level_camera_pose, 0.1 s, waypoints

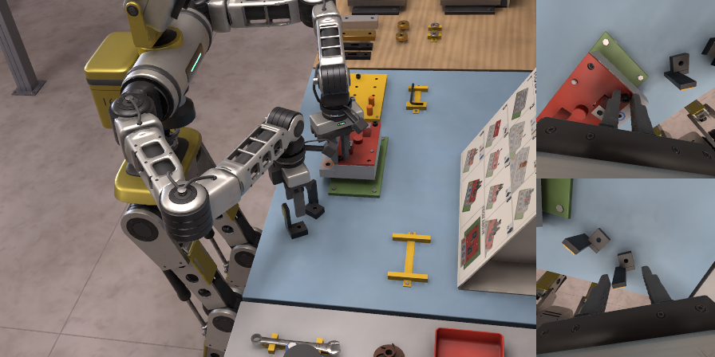R -68 1047 1138, 0 100 0, 31 0 -95, 50. L 38 1048 1284, 0 100 1, -94 1 -34, 17. Base. Camera 2017, -8 65 76, 99 12 0
R483762534500600500531500405050 L510762571500600501406501466017 B500500500

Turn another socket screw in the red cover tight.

L510762571500600501403501474018
